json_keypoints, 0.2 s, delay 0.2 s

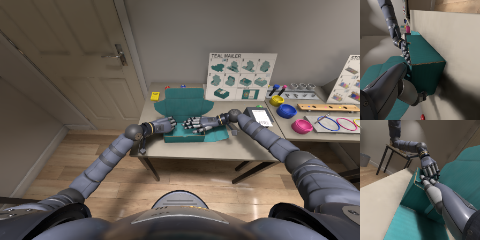R 483 -101 2, -13 46 -88, 4 89 46, 30, tips 56 104 74, 27 144 97, 4 153 101, -17 145 97, -40 123 85. L 520 72 44, 77 -9 -64, 6 100 -7, 34, tips 14 -24 124, 20 -73 125, 4 -73 125, -12 -70 122, -28 -72 109. Base. Head 0 53. Camera 122 1 606, 61 0 -80, 0 -100 0
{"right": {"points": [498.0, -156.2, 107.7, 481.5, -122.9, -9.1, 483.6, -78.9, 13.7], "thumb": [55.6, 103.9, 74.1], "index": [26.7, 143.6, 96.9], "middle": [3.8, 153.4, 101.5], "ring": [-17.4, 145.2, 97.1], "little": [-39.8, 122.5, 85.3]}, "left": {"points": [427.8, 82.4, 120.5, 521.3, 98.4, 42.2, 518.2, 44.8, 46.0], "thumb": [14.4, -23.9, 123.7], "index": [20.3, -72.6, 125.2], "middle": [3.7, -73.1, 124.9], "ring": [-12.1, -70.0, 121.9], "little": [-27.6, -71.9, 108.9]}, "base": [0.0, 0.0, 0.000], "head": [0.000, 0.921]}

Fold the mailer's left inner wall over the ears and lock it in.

{"right": {"points": [497.3, -157.3, 97.9, 479.8, -123.8, -18.7, 482.0, -79.5, 4.4], "thumb": [55.1, 104.2, 73.7], "index": [27.2, 143.5, 96.4], "middle": [3.9, 153.4, 101.4], "ring": [-17.4, 144.8, 97.4], "little": [-39.8, 122.1, 85.7]}, "left": {"points": [427.4, 77.1, 112.1, 521.5, 96.4, 38.0, 518.9, 61.4, 34.0], "thumb": [16.8, -35.5, 121.6], "index": [20.2, -64.0, 123.6], "middle": [3.8, -68.0, 123.9], "ring": [-12.1, -65.7, 121.7], "little": [-27.6, -68.5, 108.9]}, "base": [-0.1, 0.0, 0.000], "head": [0.001, 0.920]}
